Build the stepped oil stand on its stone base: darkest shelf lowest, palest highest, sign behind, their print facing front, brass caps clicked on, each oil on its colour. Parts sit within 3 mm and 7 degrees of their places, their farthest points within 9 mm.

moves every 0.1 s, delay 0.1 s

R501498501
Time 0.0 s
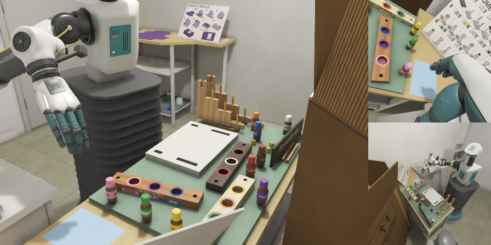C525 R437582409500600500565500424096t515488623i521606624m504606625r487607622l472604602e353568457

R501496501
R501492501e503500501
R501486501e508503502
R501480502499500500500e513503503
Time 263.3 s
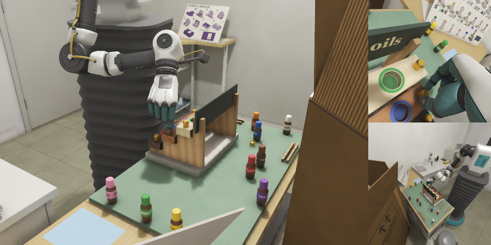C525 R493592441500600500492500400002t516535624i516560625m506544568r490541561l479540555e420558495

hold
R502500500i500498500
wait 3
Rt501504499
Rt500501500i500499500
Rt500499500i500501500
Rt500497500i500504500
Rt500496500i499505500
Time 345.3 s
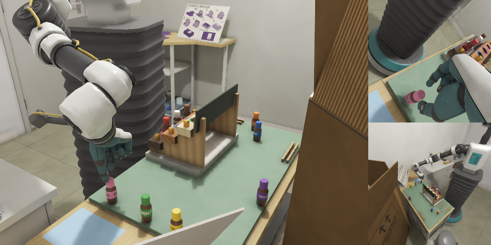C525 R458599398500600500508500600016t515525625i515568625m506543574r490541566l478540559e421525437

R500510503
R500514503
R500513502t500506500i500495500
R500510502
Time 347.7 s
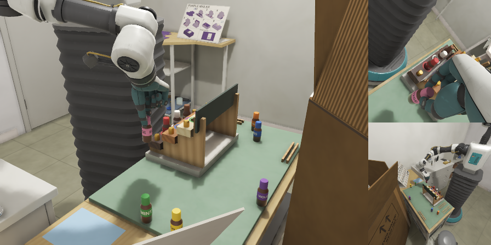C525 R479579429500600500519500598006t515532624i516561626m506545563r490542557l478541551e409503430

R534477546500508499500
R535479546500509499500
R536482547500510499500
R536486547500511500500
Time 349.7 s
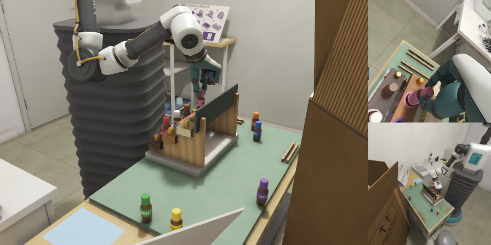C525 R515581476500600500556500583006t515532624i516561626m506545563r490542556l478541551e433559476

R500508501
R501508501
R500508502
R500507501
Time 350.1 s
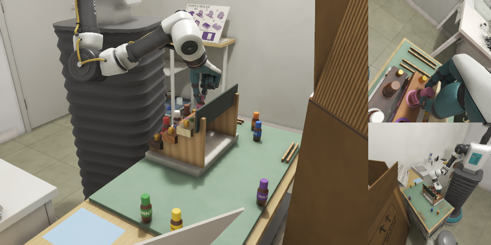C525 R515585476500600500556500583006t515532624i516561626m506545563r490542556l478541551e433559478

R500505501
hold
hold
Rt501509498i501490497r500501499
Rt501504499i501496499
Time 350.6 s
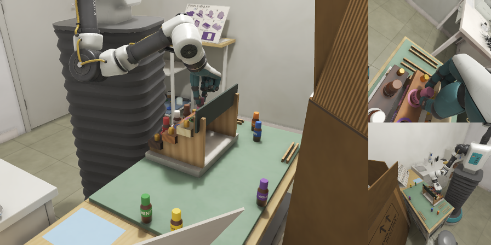C525 R515587476500600500556500583006t515532624i516561626m506545563r490542556l478541551e433560479

Rt500499500i500501500r500499500
Rt500497500i500503500r500499501
Rt500496500i500505500
Rt500494500i499507500m500499504r500499502l500499503
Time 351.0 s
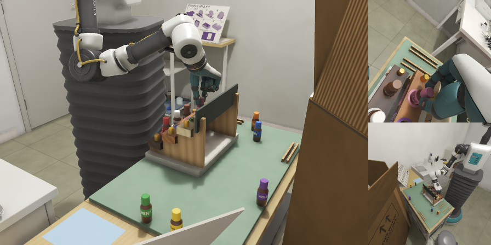C525 R515587476500600500556500583008t515530624i516563626m506545563r490542556l478541551e433560479

Ri499505500r500499506
Rt500498500m500500507r500499505l501498506
R500498501m500500503l500500504
R500489501500501500500i500499500m500500507r500500502l500500503
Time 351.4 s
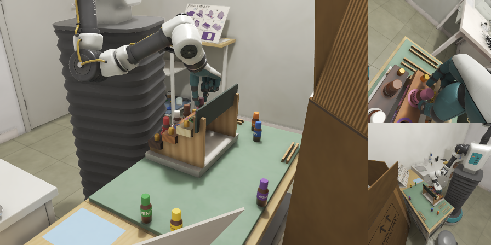C525 R515587476500600500556500583016t515525624i515569626m506544566r490541560l478540553e433560479

R500478500500502500500r500500502l500500502
R503465493500508499500
R506457484500514500500r500500502
R511459471500519500500r500500502l501500501
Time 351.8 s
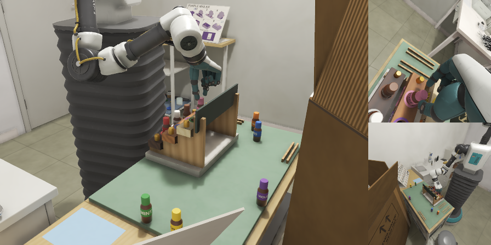C525 R516580475500600500560500580016t515526624i515569626m507543573r490540564l478540558e432558475

R515467460500520500500
R519478452500520500500l500500501
R521486448500520500500r500500501
R522493447500521500500
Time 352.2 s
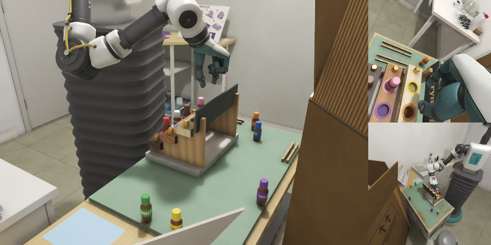C525 R520567461500600500578500562015t515526624i515569626m507544574r490540565l479540559e432549458

R523499446499521500500
R523505447499521500500
R523509448499520499500
R522513449499520499500
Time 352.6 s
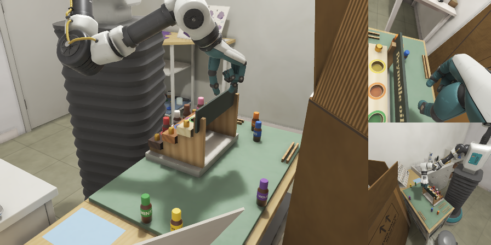C525 R529566439499600501593500538015t515526624i515569626m507544574r490540566l478540559e437544452

R522517450499521500500
R521521452499521500500
R521525453499521500500
R520529455499520500500
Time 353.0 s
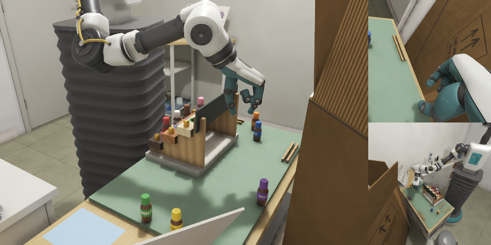C525 R538573419500600501599500511015t515526624i515569626m507544574r490540566l478540559e447543453

R520534458499520500500
R517539464498520500500
R514542471498519500500
R508539482498516500500
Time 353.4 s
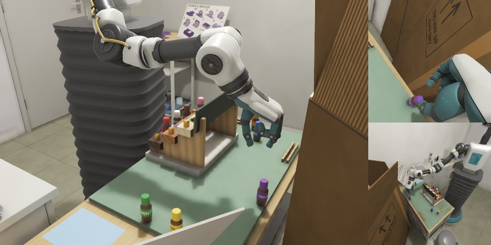C525 R545585401500600501599500483015t515526624i515569626m507544574r490540566l478540559e461539455

R504532492499511500500
R501520499499506500500
hold
hold
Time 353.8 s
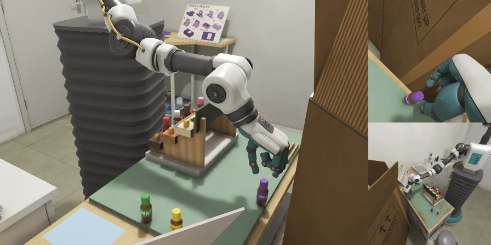C525 R547599396500600501594501467015t515526624i515569626m507544574r490540566l478540559e469537458

hold
R500505502
R500512502
R500515502
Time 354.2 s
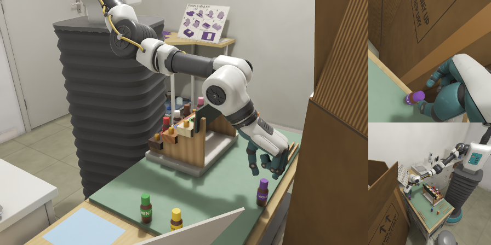C525 R548600396500600500594500467015t515526624i515569626m507544574r490540566l478540559e470537458

R499514502t500505500i500494500
R499509501
R498505502i500494500
Rt500504500i501493500
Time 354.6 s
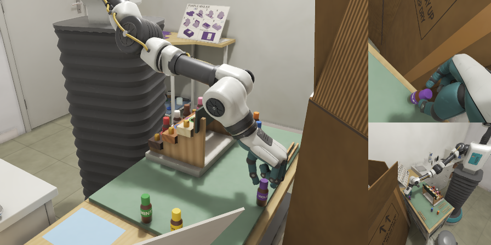C525 R548606396500600500594500467010t515529624i515565626m507544574r490540566l478540559e473535459

R499499502t500504500i501494500
Rt500501500i500497499
Rt501505498i501494497m500500499r500500499
Rt501510497i502490496m500500497r500500497l501500498
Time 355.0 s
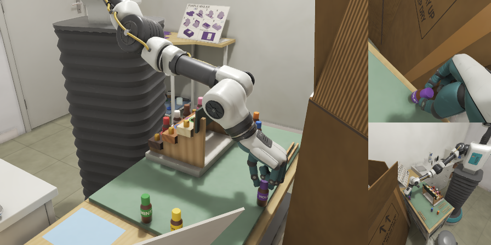C525 R548607396500600500594500467007t515530625i515561626m507544574r490540566l478540559e474534459

Rt501512496i502489496
Rm500500497r500500497l501501497
Rm500500497r500500497
Rm500500497l500500498
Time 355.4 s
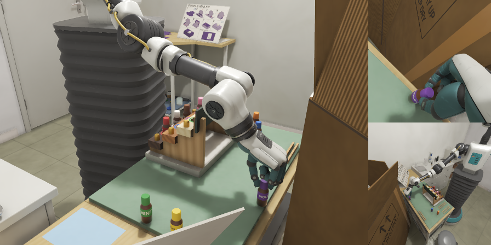C525 R548607396500600500594500467006t515531624i516560625m507544571r490540563l479540557e474534459

R498497502m500500497r500500497l500500498
hold
Rm500500497r499500497l500501498
R498497501
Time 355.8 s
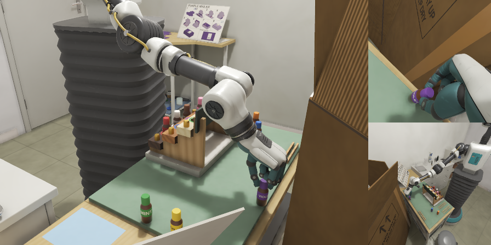C525 R548607396500600500594500467006t515531624i516560625m507544568r491540560l479540555e473535459

Rm500500497r500501497l500501498
hold
R499491502t502511497m500501498l500501498
R499480502499498500500
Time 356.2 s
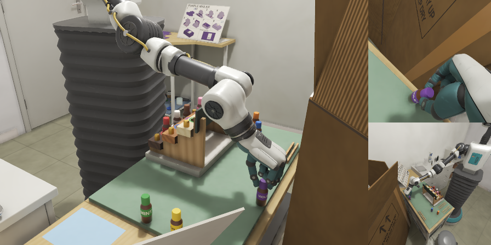C525 R547607396500600500594500467006t515531624i516560625m507544565r490541557l478541552e473535459

R497465504499493500500m500501498r499501499
R494453507500487500500
R491445511500482500500
R487444516500480500500
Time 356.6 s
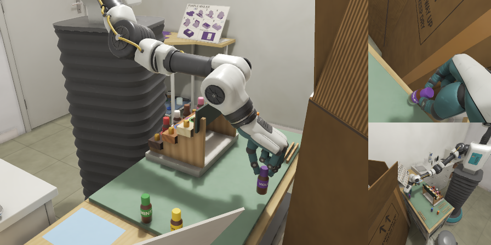C525 R547598396500600499596500472006t515531624i516560625m507545563r490542556l478542551e467538457

R484447522501479500500
R481449527501478500500
R478454532501479500500
R476457536501479500500
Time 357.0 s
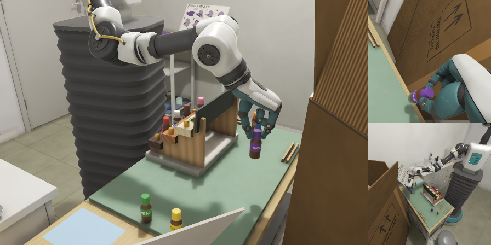C525 R541576404500600499600500502006t515531624i516560625m507545562r490542556l478542551e456538451

R474462540501479500500
R473466543501479500500
R472471547501479501500
R471475549501480501500
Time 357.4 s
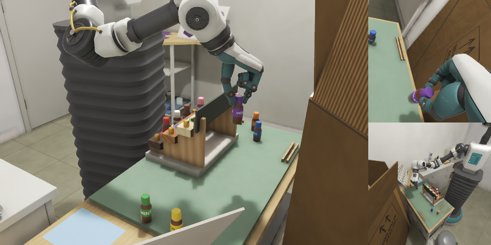C525 R532561418501600499596500529006t515531624i516560625m507545562r490542556l478542551e442536445

R472482551501480500500
R471488552501480500500
R472496553501479500500
R472504553501480501500
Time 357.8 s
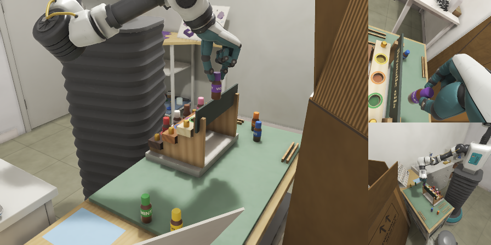C525 R521554438501600499584500554006t515531624i516560625m507545562r490542556l478542551e428529439

R475515551501480500500
R478527545501481500500
R482538536501484500500
R487546525501488501500
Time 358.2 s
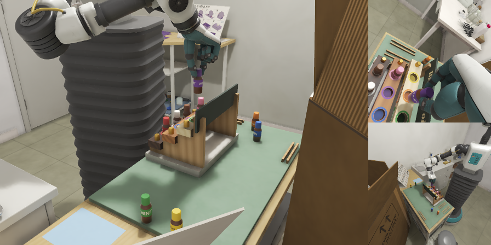C525 R511560457501600499567500574006t515531624i516560625m507545562r490542556l478542551e420530441

R493545516501492501500
R497537508500496500500
R499524504500498500500
hold
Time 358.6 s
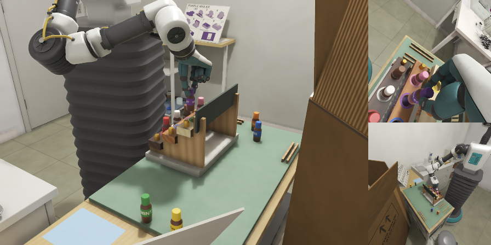C525 R507577464500600500557500582006t515531624i516560625m507545562r490542556l478542551e419544453

R501502501
hold
hold
hold
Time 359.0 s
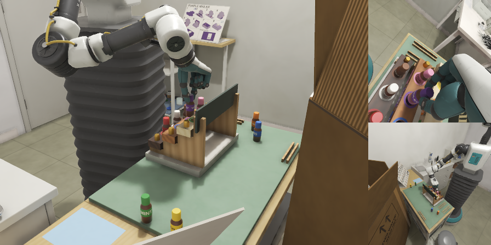C525 R507580464500600500557500582006t515531624i516560625m507545562r490542556l478542551e419546456

hold
R501498501
R502499500
hold
R502499501
hold
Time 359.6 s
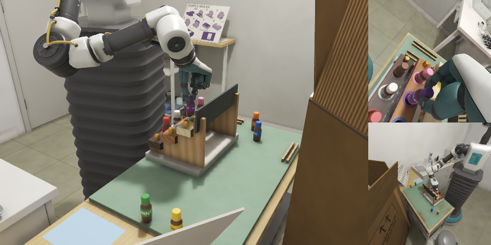C525 R507580464500600500557500582006t515531624i516560625m507545562r490542556l478542551e420546456

hold
R500503501
R500507501
R500509501
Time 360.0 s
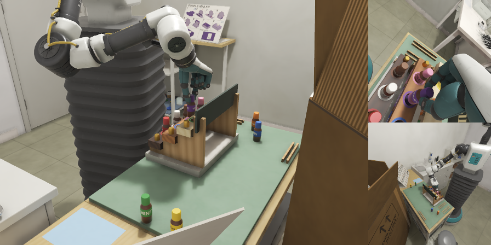C525 R507581464500600500557500582006t515531624i516560625m507545562r490542556l478542551e420546456

R501507501
R501507501
R501508501
R500508501
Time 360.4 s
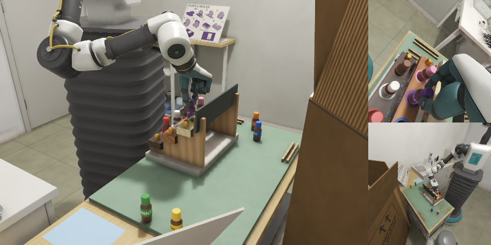C525 R508584464500600500557500582006t515531624i516560625m507545562r490542556l478542551e420548459

R500507501
R500504501
hold
hold
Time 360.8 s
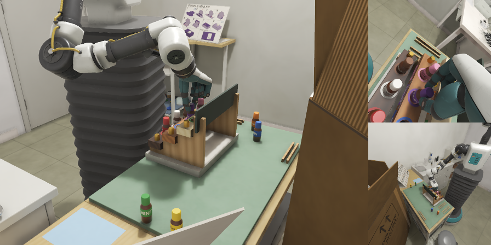C525 R507587464500600500557500582006t515531624i516560625m507545562r490542556l478542551e420550461

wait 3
R500500501
hold
hold
Rt502508498i501493498r500501500
Rt500503499i500497499
Rt500499500i500501500r500499500
Rt500497500i500503500r500499500
Rt500495500i500505500
hold
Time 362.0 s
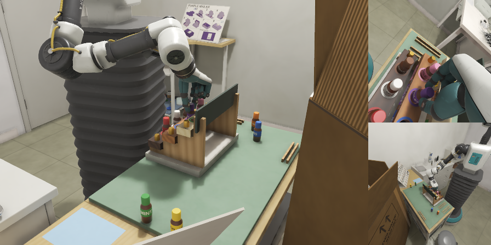C525 R507587464500600500557500582010t515529624i516563625m507545562r490541556l478542551e420550461

Rt500498500i500504500m500499502r500500501l500499501
Rt500499500m500499506r500499504l500500503
R501496501i500502500m499500507l500499504
R501487501500501500500i499501500m499500506r500499507l501498506
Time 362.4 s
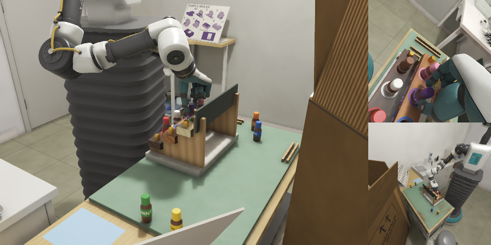C525 R507587464500600500557500582015t515526624i516567625m507544566r490541558l478542553e420550461

R501474500500502500500m500499506
R503461494500507500500r500500504l500499502
R506453485499512500500r500500502l500500502
R510455471500516500500m500500502r500500502
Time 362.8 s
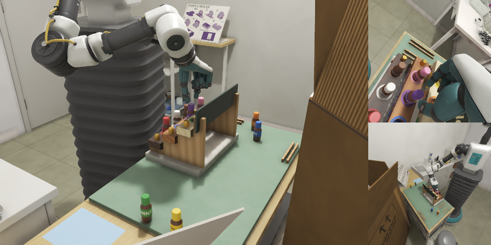C525 R508577462500600500562500579015t515526624i515568625m507543573r490540564l478540558e419545455

R512463460500518500500
R511477449500520500500l501499501
R509488445500520500500
R505499442500520499500
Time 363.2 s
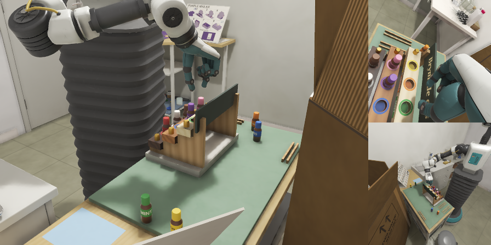C525 R512564445500600500579500561015t515526624i515568625m507543574r490540566l479539560e416527439

R502506442500521499500
R497512442500521500500
R495515443499521500500
R493517445499521500500
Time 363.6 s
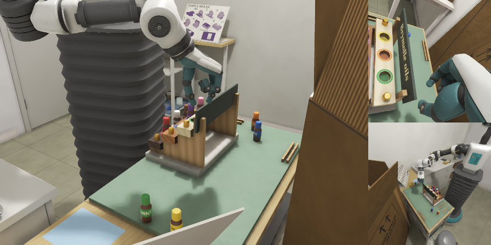C525 R512567422500600501593500537015t515526624i515568625m507543574r490540566l479539560e414517434

R491519447499521500500
R489520449499521500500
R488521451499520500500
R487521454499521500500
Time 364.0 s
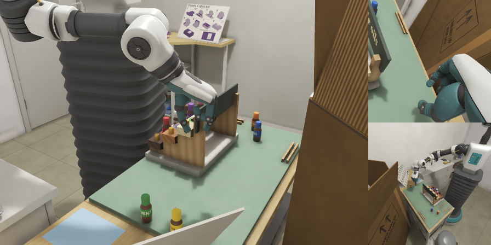C525 R508575401500600500600500510015t515526624i515568625m507543574r490540566l479539560e414517434

R487522456500521500500
R487522460499521500500
R487522463499520500500
R488522468499521500500
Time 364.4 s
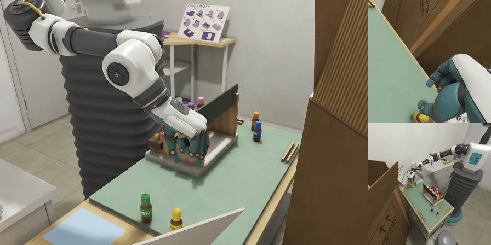C525 R502584384500600500598500482015t515526624i515568625m507543574r490540566l479539560e417523436

R489522472500521500500
R491523478500520500500
R493523484499519500500
R496520492499516501500
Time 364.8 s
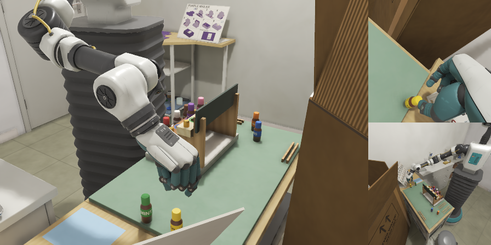C525 R498594372501600501590500456015t515526624i515568625m507543574r490540566l479539560e421529440

R498515497499512501500
R500507500
hold
R500498502
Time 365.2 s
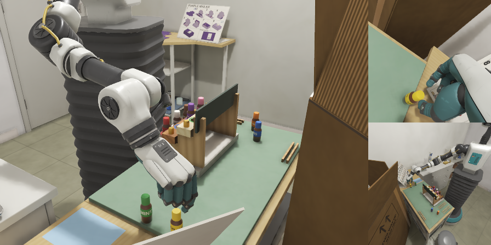C525 R497599370500600500583500444015t515526624i515568625m507543574r490540566l479539560e425534443

R500498502
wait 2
R500498502500501500500
R500497502
hold
R499497502
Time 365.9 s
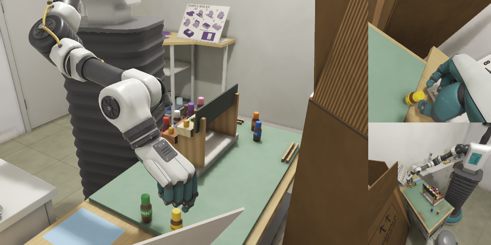C525 R497599371500600500582500443015t515526624i515568625m507543574r490540566l479539560e425534443

hold
hold
hold
R500505501
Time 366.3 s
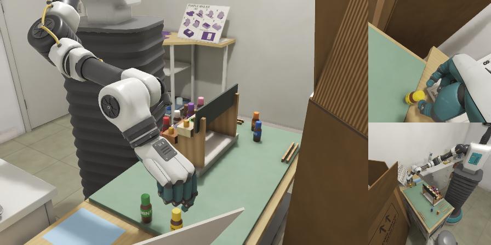C525 R497599371500600500582500443015t515526624i515568625m507543574r490540566l479539560e424534443

R501512501
R501516502
R501514502t500504500i500496500
R500510502
